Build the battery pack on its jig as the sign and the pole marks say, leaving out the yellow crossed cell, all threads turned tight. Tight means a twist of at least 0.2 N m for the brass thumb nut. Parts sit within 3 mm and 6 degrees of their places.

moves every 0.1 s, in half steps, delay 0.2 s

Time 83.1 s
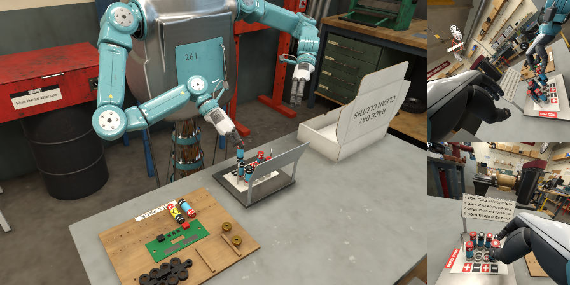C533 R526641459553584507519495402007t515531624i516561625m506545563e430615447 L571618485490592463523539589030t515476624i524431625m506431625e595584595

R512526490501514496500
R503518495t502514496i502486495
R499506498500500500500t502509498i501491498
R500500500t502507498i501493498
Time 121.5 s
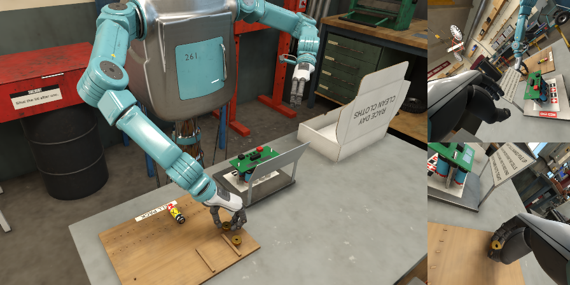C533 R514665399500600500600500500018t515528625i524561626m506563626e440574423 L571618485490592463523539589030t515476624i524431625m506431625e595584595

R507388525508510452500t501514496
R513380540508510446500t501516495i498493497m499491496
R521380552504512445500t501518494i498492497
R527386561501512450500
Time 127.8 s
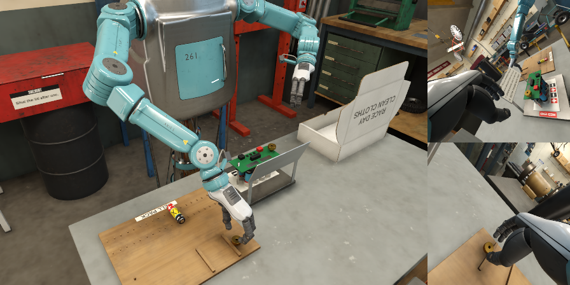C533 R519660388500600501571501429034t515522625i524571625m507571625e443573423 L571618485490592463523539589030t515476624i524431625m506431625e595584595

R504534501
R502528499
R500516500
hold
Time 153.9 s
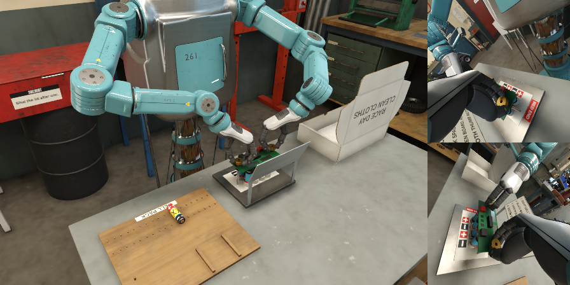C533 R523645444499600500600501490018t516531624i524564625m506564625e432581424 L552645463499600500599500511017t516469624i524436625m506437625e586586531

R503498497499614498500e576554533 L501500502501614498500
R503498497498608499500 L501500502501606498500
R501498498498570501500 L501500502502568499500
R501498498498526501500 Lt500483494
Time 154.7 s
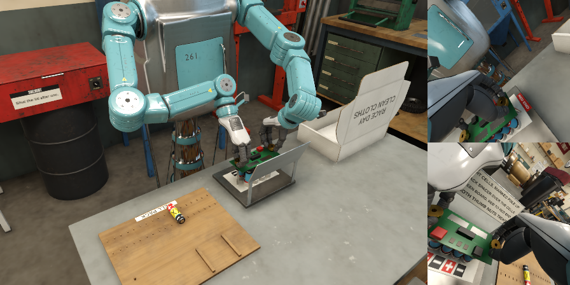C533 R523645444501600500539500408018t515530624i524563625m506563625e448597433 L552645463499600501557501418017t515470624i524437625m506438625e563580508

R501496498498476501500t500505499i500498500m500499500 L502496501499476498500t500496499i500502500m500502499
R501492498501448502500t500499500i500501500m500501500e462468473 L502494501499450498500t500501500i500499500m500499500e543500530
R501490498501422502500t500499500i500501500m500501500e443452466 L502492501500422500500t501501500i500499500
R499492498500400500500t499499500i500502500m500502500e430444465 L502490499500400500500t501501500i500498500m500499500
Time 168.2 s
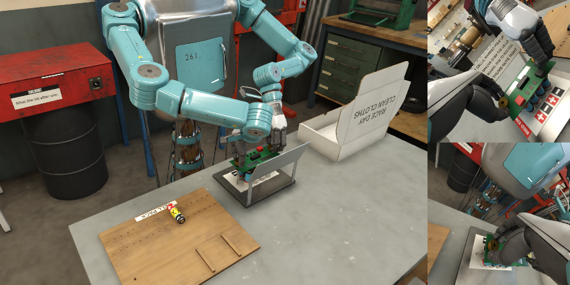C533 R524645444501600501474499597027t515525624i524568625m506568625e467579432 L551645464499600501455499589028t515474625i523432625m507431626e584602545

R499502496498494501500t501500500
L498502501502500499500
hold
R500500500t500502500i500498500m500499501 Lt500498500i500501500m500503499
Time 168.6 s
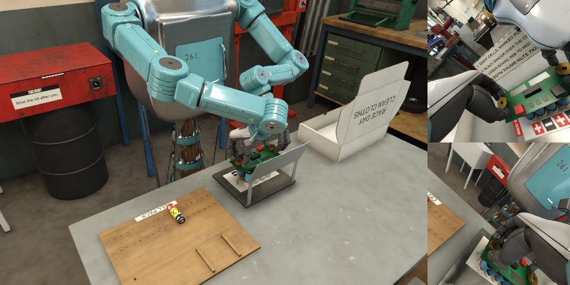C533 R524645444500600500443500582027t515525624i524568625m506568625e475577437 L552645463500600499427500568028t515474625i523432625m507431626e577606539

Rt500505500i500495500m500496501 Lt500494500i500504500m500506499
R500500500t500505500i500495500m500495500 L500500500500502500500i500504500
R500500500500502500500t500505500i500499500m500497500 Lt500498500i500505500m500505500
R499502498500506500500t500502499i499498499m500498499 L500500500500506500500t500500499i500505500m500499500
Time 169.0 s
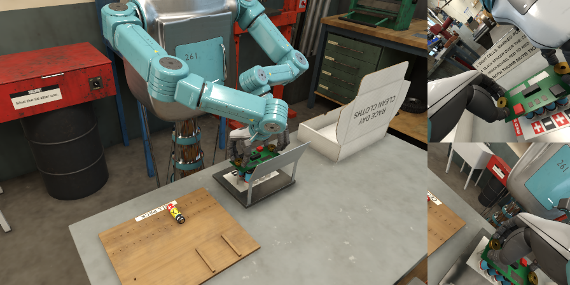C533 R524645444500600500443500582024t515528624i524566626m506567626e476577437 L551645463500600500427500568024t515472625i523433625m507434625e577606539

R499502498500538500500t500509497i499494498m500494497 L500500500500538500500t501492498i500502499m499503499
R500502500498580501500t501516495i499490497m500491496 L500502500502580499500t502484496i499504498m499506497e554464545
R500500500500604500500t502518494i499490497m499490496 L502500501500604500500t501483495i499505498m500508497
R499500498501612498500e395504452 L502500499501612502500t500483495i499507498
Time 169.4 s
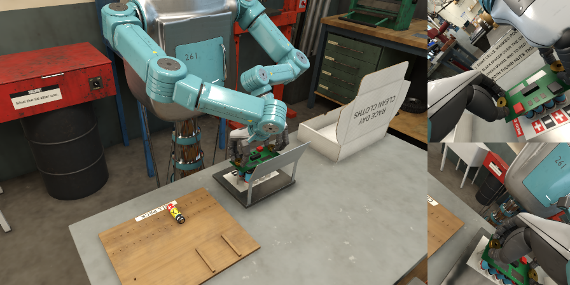C533 R524645444500600500453500588019t515530624i524565625m506565625e473578435 L551645463500600500436500576020t515471624i524436626m506435625e579605541

R499498498501608498500 L502500499501608502500t500482494i499508498m500509497
R500498500502598499500m500491497 L500500500501598502500t500481494e537434506
R502500499502592499500 L502500499499590502500
R502500499499586498500 L502500499499586502500
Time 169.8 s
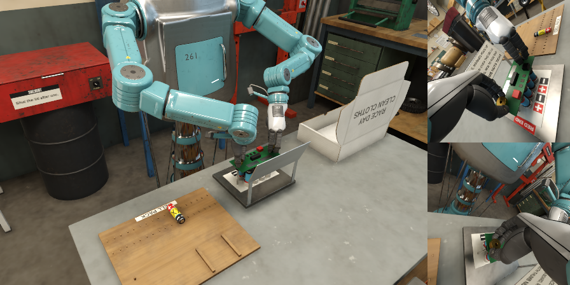C533 R523645443500600499528501596017t515532624i525564625m506564625e453579426 L551646464501600501508499600018t516469624i524436625m506436625e591594550

R499500498499584498500e446474486 L501500498500582500500
R499500498500580500500 L501500498500580500500
R500500500502576499500e464498497 L501500498501578502500
R500500500502574499500e464528506 L499498498501576502500
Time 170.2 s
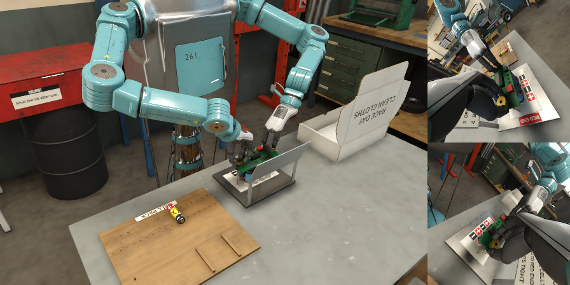C533 R523645444500600499580501560017t515531624i525564625m506563625e438576423 L552646464501600501565499576017t516469624i524436625m506436625e594585546

R500500500500578500500 L499498498500578500500
R502500499500584500500 L499500498500584500500
R502500499499592498500 L499500498500592500500
R504500499499602498500t504517494i498491497 L498500499500602500500t498482494i498509497m500509496
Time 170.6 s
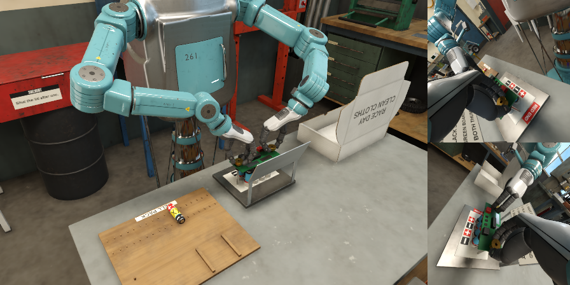C533 R523645444499600500600501509017t514531624i525564625m506564625e432579423 L552645463500600500596500530017t516468624i524436625m506436625e589585536

R503500497499610498500 L498500499501610498500e421472401
R503498497498614499500 L498500501501614498500
R502498499498610501500e585550539 L498498501501610498500
R502498499498574501500 L498498501502574499500
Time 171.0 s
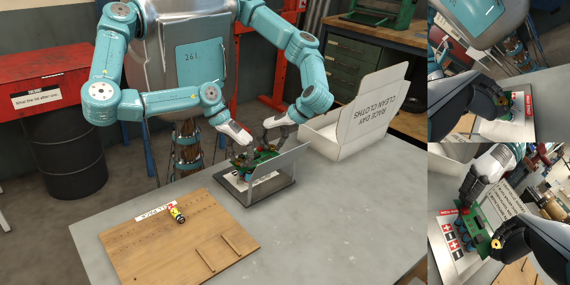C533 R523645444500600501581500441017t515530624i524563625m506563625e436591428 L552646463499600500591500459017t516469624i524436625m507436625e576583518

R502498499498530501500 L498498501502532499500
hold
Lt499484495i499508498
R501498498t502515495i498493498m500494497 L498498501501498498500t499486496i499506498m499507497
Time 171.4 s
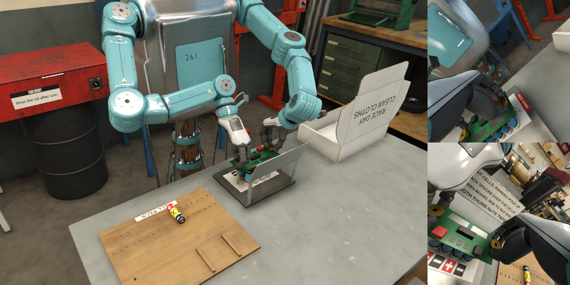C533 R523645444501600500539500408017t515530624i524563625m506563625e448598434 L552645463499600500558500418017t515469624i523436625m507436625e564580508

R501498498500492500500t501506498i499497499m500498499 L498498501502492499500t500495498i500502499m500503499
R501496498500480500500t500499500i500501500m500501500 L500496500500480500500t500500499i500499500m500499500
R501492498499452502500m500501500 L500494500500452500500t500501500i500499500
R502492499499424502500t500499500i500502500m500502500e445458467 L500492500500426500500t500501500i500498500m500498500e565504548
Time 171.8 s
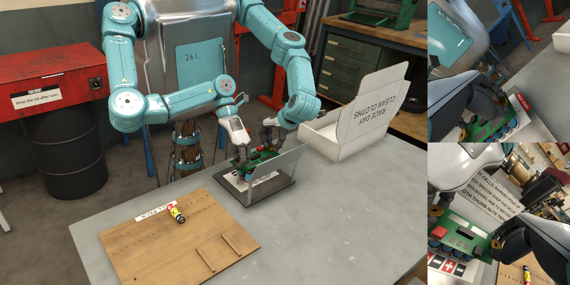C533 R523645444501600500539499408018t515530624i524563625m506563625e447598433 L552645463500600500558500419018t515469624i524436625m506436625e563580507

R499492498501402502500t500499500i500503500m500502500e432444465 L501492502500404500500t500501500i499498500m500498500e582506571
R498494499501392502500i500502500m500503500e433438469 L501492502500392500500t501502500i499497500m500497500e587512590
R498496501502394501500m500502500 L501496502500394500500i500498500m500498500e576516593
R498500501502402501500m500502500e479436477 L502500501500402500500t500503500i501500500
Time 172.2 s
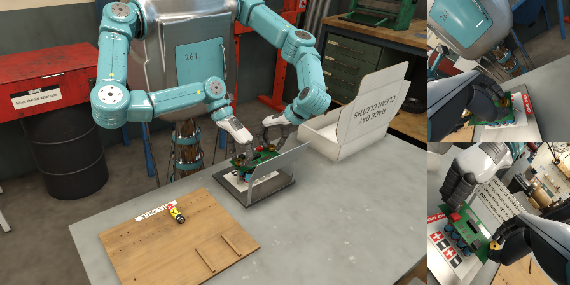C533 R524644444500600499579500439023t516527624i524565625m506565625e437590428 L552644463501600500590500457023t515472624i524433625m507433625e576581517

R499500498502410499500i500501500 L502500501499412502500t500502500
R501500496502420499500t500499500 L501500502499420502500
R501498496502426499500i500502500 L501502502500426500500e531490554
R501498498500428500500 L501502502500428500500
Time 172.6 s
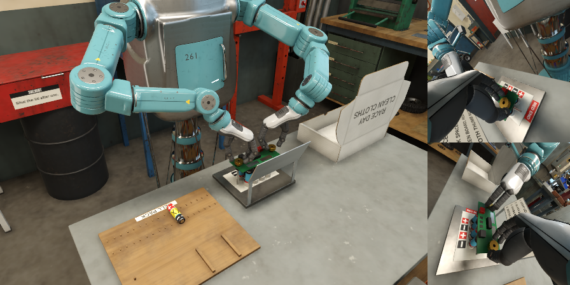C533 R523644444499600499600501507025t516526624i524566625m506568625e432578423 L552643463501600501596499528027t515474624i524432625m507431625e589583535

R501500498500422500500 L500500500500424500500i500499500
R501500502500416500500i500500501 L496500501500418500500e505522540
R501500502502412499500 L496500501500414500500e490558540
R501500502500408500500 L501502502500408500500
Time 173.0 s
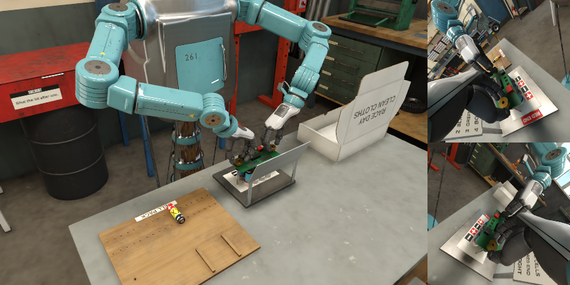C533 R523643443499600499582501558027t516526624i524568625m506568625e437575423 L552644464501600501567499574028t515475624i524432625m507431625e595581544

R501502502500404500500 L502502499498402501500
R502504499500396500500 L501502496498394499500
R502508499498390501500 L501506496499388498500
R502508499498386501500 L501508498499386498500
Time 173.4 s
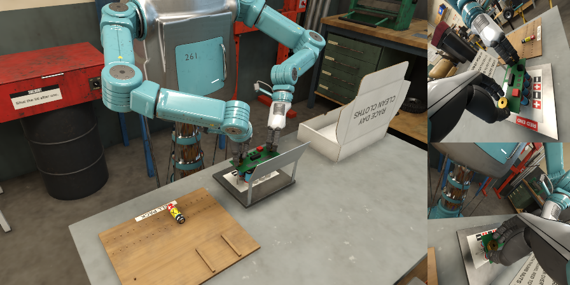C533 R524643444500600500528500596027t516526624i524568626m506568625e452579426 L551644464500600501508499600028t515475624i524431625m507431625e592592550

R500508500498396501500e590486548 L500508500499396498500
R500504500498436501500e554488531 L500506500499436498500
L498502501501476498500
hold
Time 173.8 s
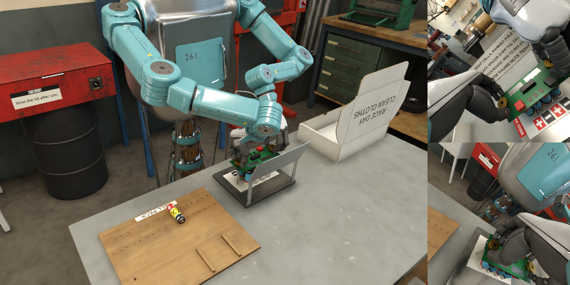C533 R524645444501600501452500588027t516526624i524568626m506568625e473578435 L551645463499600500434500576028t515475624i524431625m507431625e580604541

R499502498498500501500 L500502500
hold
Ri500498500 Lm500501500
Rt500504500i500494500m500495500 Lt500495500i500505500m500505500
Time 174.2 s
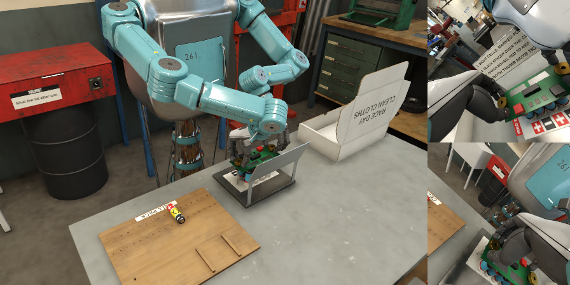C533 R524645444500600500443500582027t516526624i524568626m506568625e475578437 L551645464500600500427500568028t515475624i524431625m507431625e577605539

R500500500500502500500i500494500 L500500500500502500500m500505500
Rt500504500m500495500 Lt500495500i500505500m500505500
R502500499500504500500t499499500m500499500 L500500500500502500500t500501500i500505500m500501500
R501500498500530500500t500507498i499494498m500496498 L500500500501530502500t500495498i499502499m500503498
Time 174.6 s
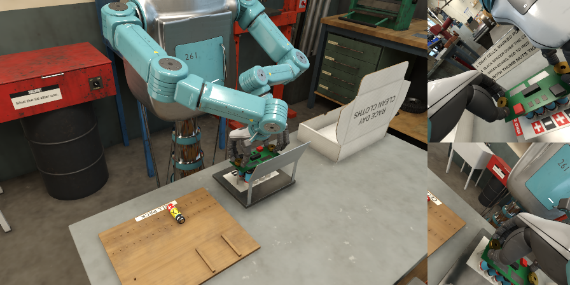C533 R524645444500600500443500582022t516528624i524565626m506565626e475578437 L551645464500600500427500569022t515472624i524435625m507435626e578605539

R499500498500572500500t501514496i498490497m500493497 L500502500501572502500t501487496i498505498m499506497
R500500500499602498500t502518495i498488496m500490496e412508452 L500500500500602500500t502480494i498507497m499509496e565452555
R501500498499612498500 L500500500500612500500i499508498
R501500498502610499500t502517495i497488496m500490496 L500500500501608502500t500482495
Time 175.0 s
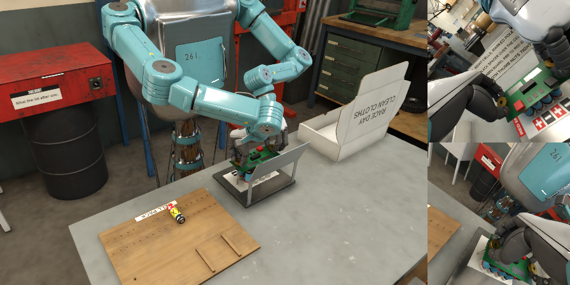C533 R524645444500600500465500594018t515530624i525563626m506564625e470579434 L551646464500600501446499584019t516470624i524436625m506437625e582603543

R501500498502602499500e405498470 L500500500501600502500i499509497e538436510
R501500498501594498500 L502500499501594502500
R501500498499590498500t503517494 L502500499501588502500m500509497
R501500498499588498500 L502500499501584502500
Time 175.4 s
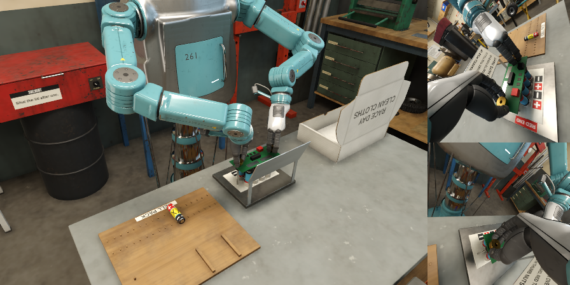C533 R523645444499600499541501591017t515531624i524563626m507563625e449580426 L551646464501600501521499598017t516469624i524437625m506437625e593590549

R501500498499584498500 L501500498501582502500
R499500498501578498500 L501500498499578502500
R499500498501574498500 L499498498499574502500
R500500500500574500500 L500498500500574500500
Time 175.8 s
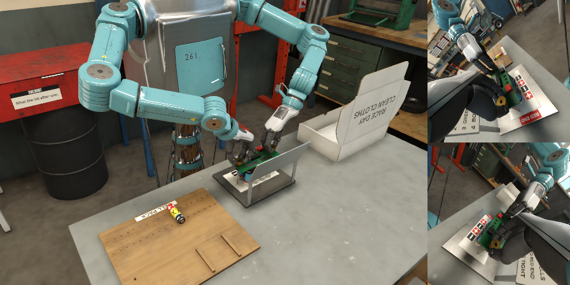C533 R523645444499600499587501549017t516530624i524563626m507563625e436576423 L552646464501600501574499567017t516469624i524436625m506437625e593584543

R500500500500580500500 L499500498500580500500
R499500498499586498500 L499500498500586500500
R501500498499594498500 L499500498500596500500t499484494e441484415
R501500498499606498500 L498500499499606498500
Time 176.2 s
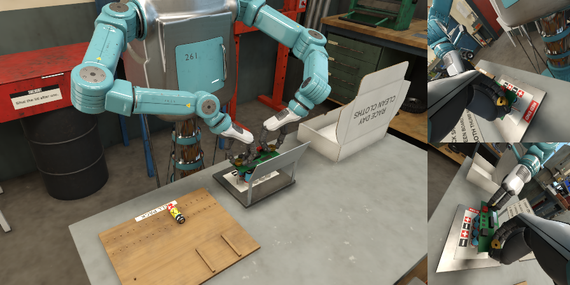C533 R523645444499600500600501496017t515530624i524563626m507563625e432580424 L552646463500600500598500518017t516469624i524436625m506437625e587585533

R501498498499614498500 L498500499499612498500e416468405
R501498498499614498500 L500498500499614498500
R500498500498586499500 L500498500501586498500
R500498500498542501500t502519494i499490497m499493497 L500498500501542498500
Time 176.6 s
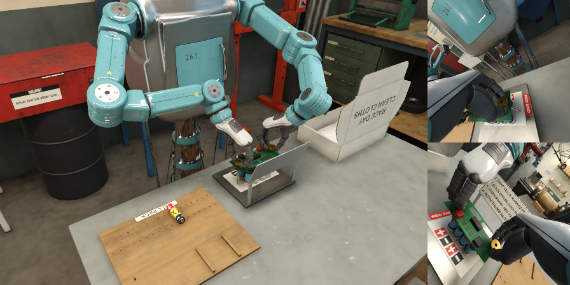C533 R524645444500600500571500429017t515530624i524562625m507563625e440592429 L552646463499600500584500446017t516469624i524437625m506437625e573581514

Rt502516496i499492498m499494498
Rt503513497i499493498m500495498 Lt498483495
Rt503514497
Rt503514496
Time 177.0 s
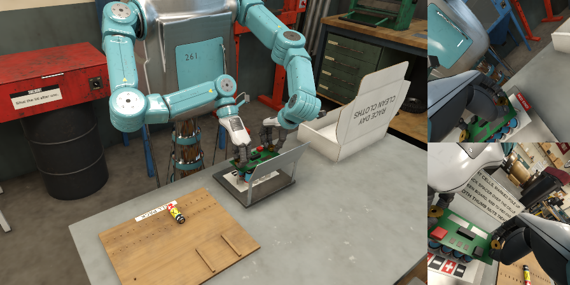C533 R524645444500600500538500408017t514530624i525561626m506563625e448598434 L552646463500600500557500418017t516469624i524437625m506437625e564579507

hold
hold
L500496500
hold
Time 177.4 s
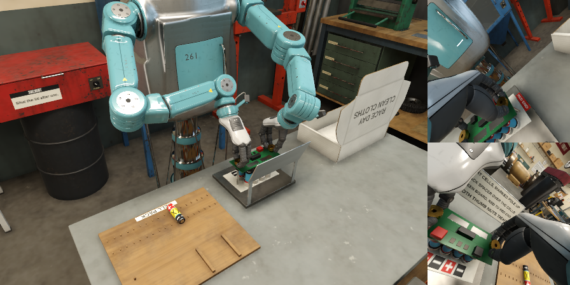C533 R524645444500600500539500408018t515529624i525562626m506563625e448598434 L552645463500600500558500418017t515469624i524437625m506437625e564579507

hold
R499498498500490500500t502510497i498495498m500496498 L500496500500492500500t499488496i499506498m500506497
R499496498500476500500t501503500i500499500m500499500e483482484 L500494500500478500500t500496499i500502499m500502499
R499494498500450500500t500499500i500501500m500501500 L500492500500450500500t500501500i500499500m500499500
R500490500500424500500t499499500i500501500m500502500 L500490500500422500500t501501500i500499500
R500490500500402500500t499499500i500502500m500502500e431446467 L500490500500402500500t501502500i500498500m500499500e580508571
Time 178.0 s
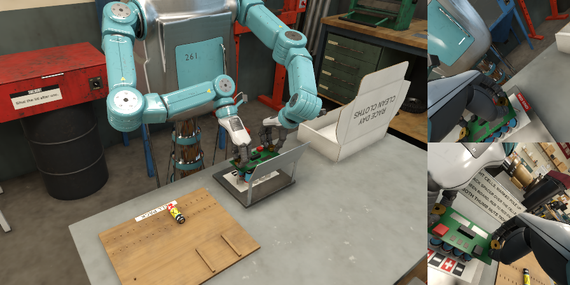C533 R524645444500600500546500411019t516528624i525562626m506563625e447596432 L552645463500600500563500423018t514470624i524437625m506436625e566579509

R498494501501390502500t499499500i500503500m500503500e436438470 L501492502501392502500t501502500i500498500m500499500e584508587
R498498501502394501500t500497500i500503500m500504500 L501496502501396502500t500503500i500497500m500498500e573512592
R499498502502402499500t500499500i500505500m500503500e482434478 L501500502499404502500i499499500m500497499
R500498500502410499500 L501502502498412501500i499499500
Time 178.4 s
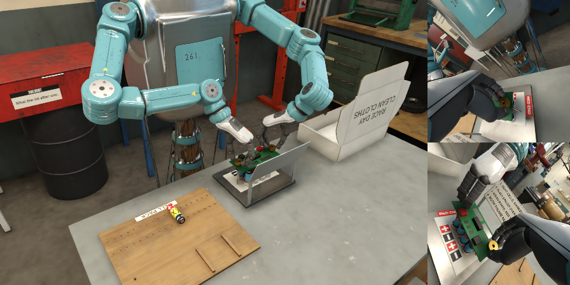C533 R524644444499600499586500449023t515526625i525564626m506565625e434586426 L552643463501600500595499468022t515472624i525435625m506435626e581581522

R499498498502420499500i499502500 L501500502498420501500t500501500m501499500
R501500498502428499500 L499502502501426502500e531488552
R501500498500428500500 L498502501501426502500
R502500499500422500500e531530508 L498500501500422500500e517494539
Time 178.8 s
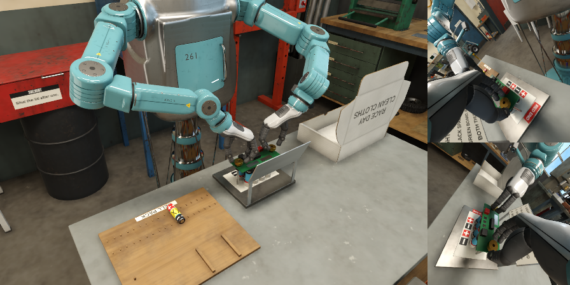C533 R523643444499600499597501522029t515525625i525569626m507568625e433574422 L552643463501600500591499542027t515474624i524432625m506432625e592582538

R501498502502416499500 L499500502500420500500e505526540
R499500502502412499500i500499500 L498500501501414502500e491556536
R502500501500408500500 L500502500500408500500
R502502501500402500500 L501502498499402498500
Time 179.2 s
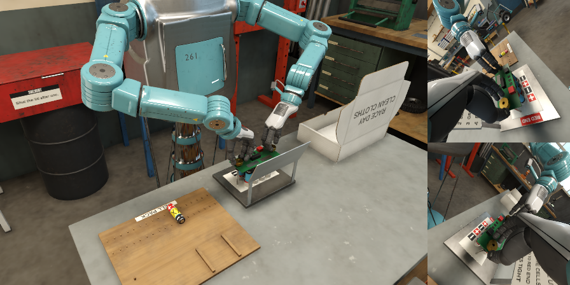C533 R523643443499600499571501571029t515525625i524569626m507568625e440577423 L552643464501600501555499584027t515474624i524432625m507432625e595582547

R500504500500394500500 L501504498498394499500
R500508500498388501500 L501506498498388499500
R502510499498386501500e607486551 L501508498499384498500
R502508499498400501500e590482548 L499508498499398498500
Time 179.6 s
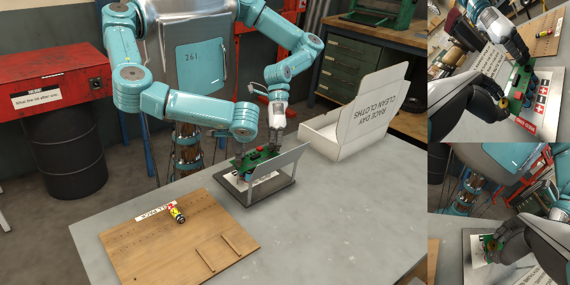C533 R524644444500600500507500600028t515525625i524568626m507568625e458580428 L551644464500600501487499599027t515474624i524432625m507432625e590594548

R499504498498442501500 L498506501499440498500
R498502499496480501500
hold
L500500500502500499500
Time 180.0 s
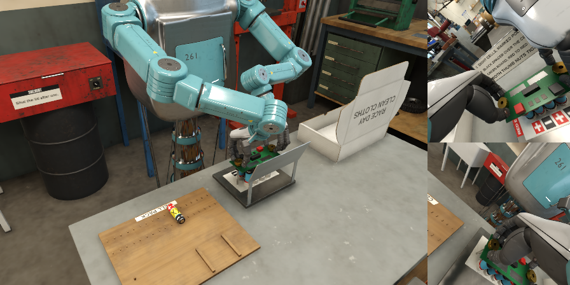C533 R524645444501600501444499583028t515525625i524568626m507568625e475578437 L551645463500600500428500569027t515474624i524432625m507432625e579604539

R502500499500500500500
hold
hold
hold
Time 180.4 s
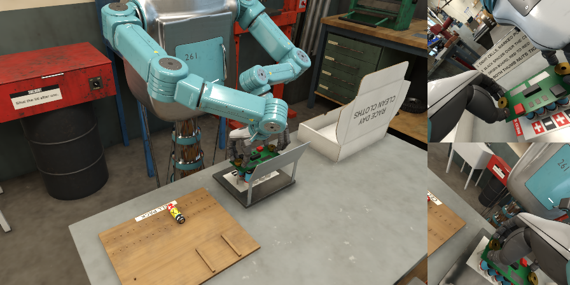C533 R524645444500600500443500582028t515525625i524568626m507568625e475578437 L551645464500600500427500568027t515474624i524432625m507432625e578604538

hold
L500502500
hold
L500502500
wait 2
Rt500502500i500497500m500499500 Lt500499500m500501500
R500500500500502500500t500506500i500493500m500495500 L500500500500502500500t500495500i500503500m500505500
Rt500506500m500495500 Lm500505500
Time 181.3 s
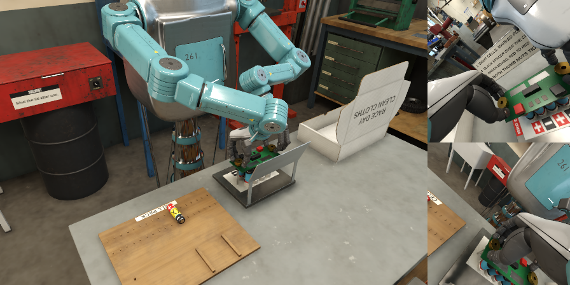C533 R524645444500600500443500582028t515525625i524568626m507568625e475578437 L551645464500600500427500568027t515474624i524432625m507432625e578604538

R500500500500502500500t500506500i500498499m500495500 L500500500500502500500t500496500i500503500m500505500
R499500498500504500500t500506498i499494498m500497499 L500500500500502500500t500501500i500504501m500501500
R499502498500510500500t502518494i498488496m499492496 L500500500500510500500t500499499i500499500m500501499
R500502500500544500500t503528489i497483495m499486494 L500500500500544500500t501487496i499504498m499507497
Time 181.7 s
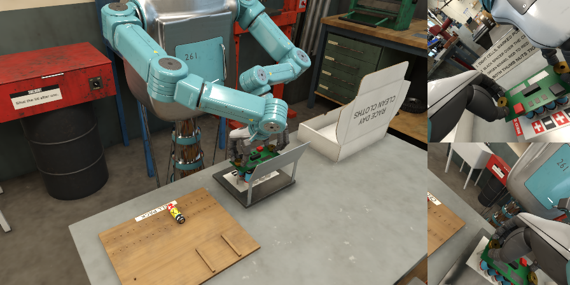C533 R524645444500600500444500583021t515529625i524565626m507565626e475578437 L551645464500600500428500569021t515471625i524435625m507436626e579604538

R500500500500582500500t504530488i497482494m499485494 L500500500500582500500t502476492i498509496m499512495
R500500500500604500500t504529488i497482494m500486494e408506453 L502500499501604502500t503473490i498512496m499513494e560450554
R500500500499602498500t505530487 L502498499501604502500t502471489i499513496m500514494
R502498499502566499500 L501498498498566501500t502471488
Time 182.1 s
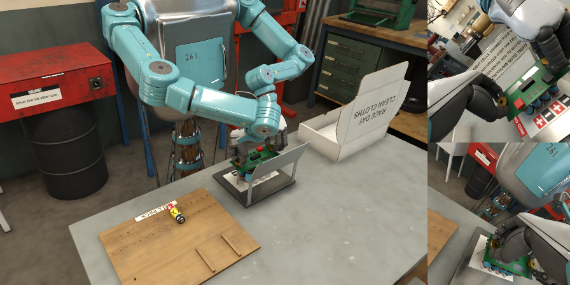C533 R524645444500600499473501596017t514531624i524563626m506563625e468579433 L551646464501600501452500588018t516469624i523436625m506437625e584601544

Li498514496m500514494
L499498498499504502500t500474489i498511496m499513494
Lt501472489i498512496
Lt501471488i498513496m499514494
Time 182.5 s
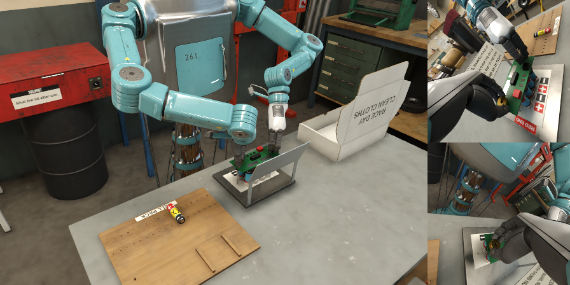C533 R523645444500600500521500598016t513532624i525562626m507564625e455580427 L552646464501600500500500600016t517469624i524437625m507438625e591594549

R502500499499502498500t508530487m498485493 L499498498500506500500
R502500499499518498500 L499500498500536500500e514472498
R502500499500534500500 L499500498502570499500
R502500499500540500500 L500500500502586499500
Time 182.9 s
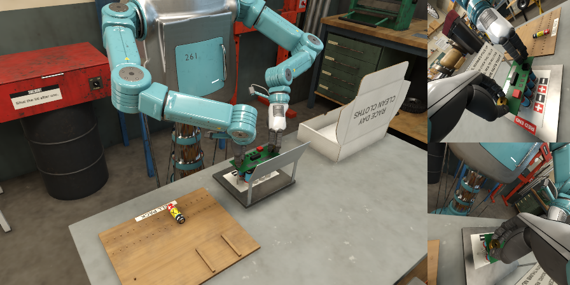C533 R523645444500600500522500598016t513532624i525562626m506564625e454580427 L552645464500600500502500600016t517469624i524437625m505438625e591593550

R500498500500542500500i496482493m500487494 L500500500501586502500t499477491i498510496m500511495
R500498500499542498500e462490490 L500500500499584502500t498480493i498509497m501509496
R502500499499530498500 L499498498499562502500
L498498499498530501500
